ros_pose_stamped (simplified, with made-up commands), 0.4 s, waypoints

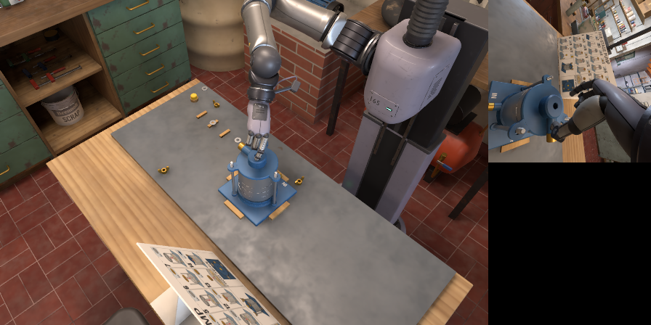R 468 -126 1068, 14 -11 -98, 70 71 2, 41, tips 13 3 100, 13 77 102, 5 36 62, -9 33 55. Base. Camera 883 305 1755, -41 -47 -78, -73 68 -3
pose: {position: {x: 0.4678, y: -0.1263, z: 1.0683}, orientation: {x: 0.377, y: 0.922, z: -0.026, w: 0.085}}
gripper: {position: 0.0406}
thumb: {thumb_x: 0.0132, thumb_y: 0.0035, thumb_z: 0.1001}
index: {index_x: 0.0126, index_y: 0.0769, index_z: 0.1019}
middle: {middle_x: 0.0051, middle_y: 0.0365, middle_z: 0.0625}
ring: {ring_x: -0.0087, ring_y: 0.0335, ring_z: 0.0553}
base: {forward: 0.0000, left: 0.0000, turn_left: 0.000}

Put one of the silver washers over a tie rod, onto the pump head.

pose: {position: {x: 0.4342, y: -0.2179, z: 1.0655}, orientation: {x: 0.389, y: 0.919, z: -0.023, w: 0.064}}
gripper: {position: 0.0249}
thumb: {thumb_x: 0.0133, thumb_y: 0.0156, thumb_z: 0.0908}
index: {index_x: 0.0133, index_y: 0.0650, index_z: 0.0915}
middle: {middle_x: 0.0047, middle_y: 0.0364, middle_z: 0.0621}
ring: {ring_x: -0.0088, ring_y: 0.0342, ring_z: 0.0548}
base: {forward: -0.0001, left: -0.0001, turn_left: 0.000}
